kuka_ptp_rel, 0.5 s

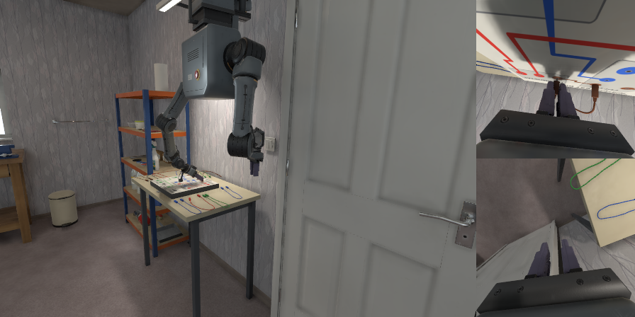R joints -11 8 -41 108 -19 -95 68, 247 -16 1011, 0 0 -100, 12 99 0, 25. L joints -35 9 39 62 -42 19 -8, 142 494 864, 79 2 -61, -2 100 0, 11. Torso joints 715. Base. Camera -493 -1053 1355, 51 84 -20, 85 -52 2

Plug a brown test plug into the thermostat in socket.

R: PTP_REL {A1 -0.12, A2 0.08, A3 0.12, A4 0.17, A5 -0.02, A6 -0.08, A7 -0.08}
L: PTP_REL {A1 1.10, A2 0.61, A3 -1.05, A4 -2.61, A5 0.53, A6 0.25, A7 -0.57}
L: GRIP(0.4)
